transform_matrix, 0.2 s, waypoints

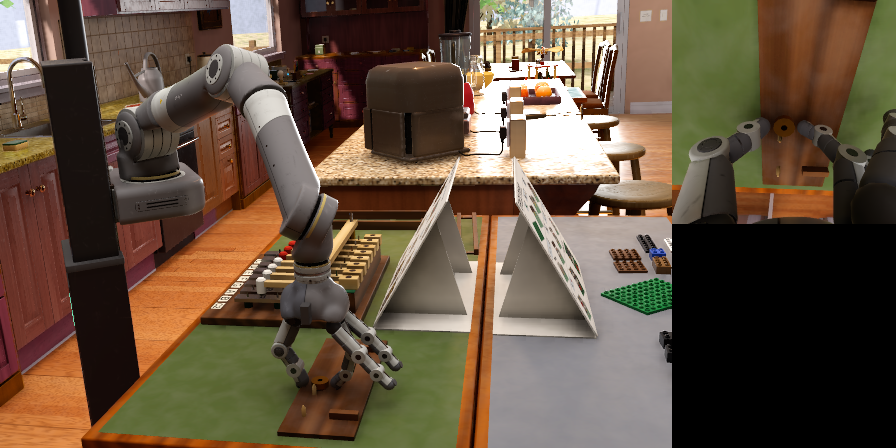R 206 -678 31, 0 0 -100, 83 -55 0, 37, tips 0 -31 176, 30 124 157, 0 29 178, -30 122 159. Base. Camera -164 -1785 627, 34 90 -27, 93 -37 -6
matrix: 0.551 0.835 -0.002 0.206 0.835 -0.551 0.001 -0.678 0.000 -0.002 -1.000 0.031; gripper: 0.037; thumb: 0.000 -0.031 0.176; index: 0.030 0.124 0.157; middle: 0.000 0.029 0.178; ring: -0.030 0.122 0.159
base: 0.000 0.000 0.000

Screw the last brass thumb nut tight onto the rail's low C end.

matrix: 0.550 0.835 -0.002 0.207 0.835 -0.550 0.002 -0.678 0.000 -0.003 -1.000 0.031; gripper: 0.028; thumb: 0.000 -0.027 0.176; middle: 0.000 0.025 0.178; ring: -0.030 0.125 0.157
